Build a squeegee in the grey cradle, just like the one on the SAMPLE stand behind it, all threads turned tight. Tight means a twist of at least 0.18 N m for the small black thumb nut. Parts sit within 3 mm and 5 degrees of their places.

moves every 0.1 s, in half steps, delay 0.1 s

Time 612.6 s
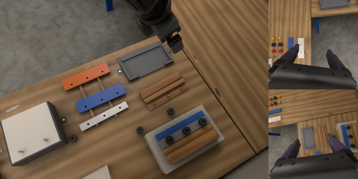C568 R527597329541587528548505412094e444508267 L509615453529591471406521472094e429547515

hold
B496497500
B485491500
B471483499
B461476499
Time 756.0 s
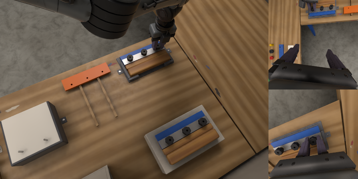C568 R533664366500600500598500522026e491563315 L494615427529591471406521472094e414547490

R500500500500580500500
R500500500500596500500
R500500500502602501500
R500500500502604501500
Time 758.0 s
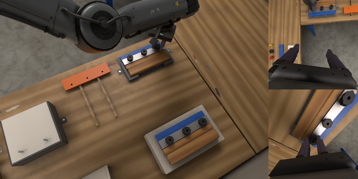C568 R533664366500600500417500556025e482580316 L494615427529591471406521472094e414547490

R502500501502604501500
R502500501502604501500
R500500500500604500500
R499500502500604500500
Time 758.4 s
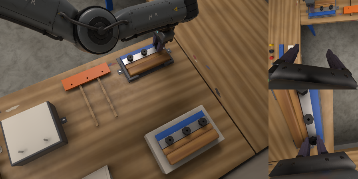C568 R534664366500600500473500596025e480583318 L494615427529591471406521472094e414547490

R500500500502604501500
R500500500502600501510
R500500500500582500500
R500500500500558500500
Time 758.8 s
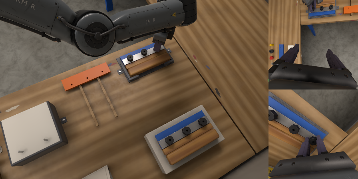C568 R534664366500600500543500590025e478586319 L494615427529591471406521472094e414547490

R500500500502530501500
hold
hold
R500500500500500500500
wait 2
R500500500500474500500
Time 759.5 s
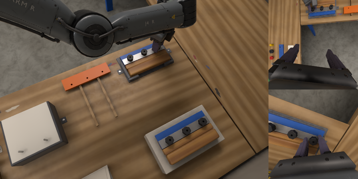C568 R533664366500600501555499583035e477587319 L494615427529591471406521472094e414547490

R500500500498444499500
R500500500499420497500
R499500502500404500500
R500500500500398500500
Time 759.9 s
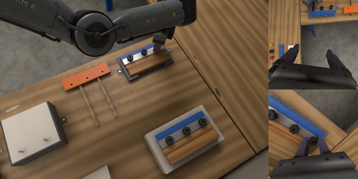C568 R533664366501600500511500599035e479585318 L494615427529591471406521472094e414547490

R503498499500398500500
R500500500500396500500
R500500500500396500500
R500500500500396500500
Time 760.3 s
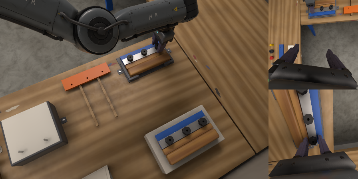C568 R533664366500600501437500578035e481582317 L494615427529591471406521472094e414547490

R500500500500396500500
R500498500500396500500
R500500500498396499500
R500500500498396499500
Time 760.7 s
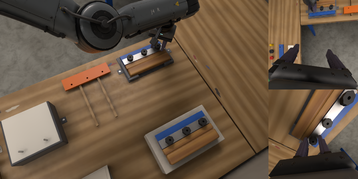C568 R534664366500600500400500500035e483578316 L494615427529591471406521472094e414547490

R499500502500398500500
R500500500500398500500
R501500498500396500500
R500500500500396500500
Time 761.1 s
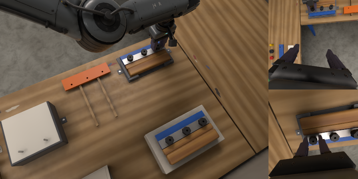C568 R533664366500600500423500436035e485575315 L494615427529591471406521472094e414547490

R500498500501396498500
R500500500500396500500
R500500500500396500500
R501500503500396500500
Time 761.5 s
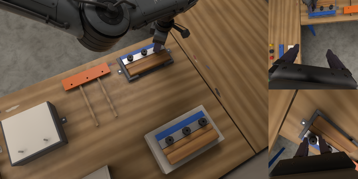C568 R533664366500600500492500400035e487571315 L494615427529591471406521472094e414547490

R501500498500396500500
R500500500500398500500
R500500500501398498500
R500498500501396498500
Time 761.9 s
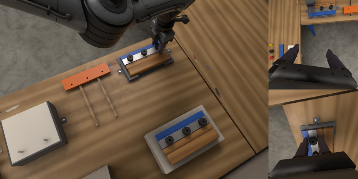C568 R534664366500600501572500431035e489568315 L494615427529591471406521472094e414547490

R500500500500396500500
R500500500500396500500
R500500500500400500465
R500500500498418499500
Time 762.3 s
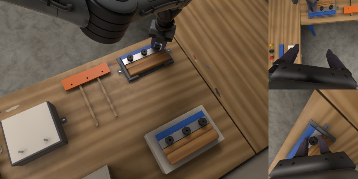C568 R533664366500600501600500502035e490564315 L494615427529591471406521472094e414547490

R500498500498442499500
R499500502500470500500
R500500500
R500500500500498500500
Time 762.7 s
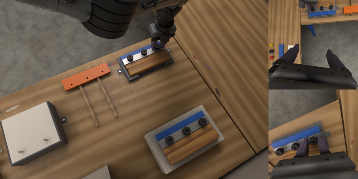C568 R534664366501600500596499529026e491562316 L494615427529591471406521472094e414547490

hold
hold
hold
R500500500500526500500
R500500500500556500500
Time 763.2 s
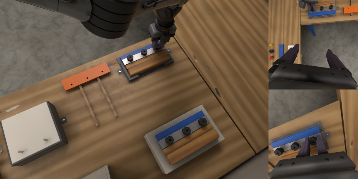C568 R534664366501600500598499522025e491563316 L494615427529591471406521472094e414547490

R500500500502580501500
R498500499502594501500
R498500499500600500500
R500500500500602500500
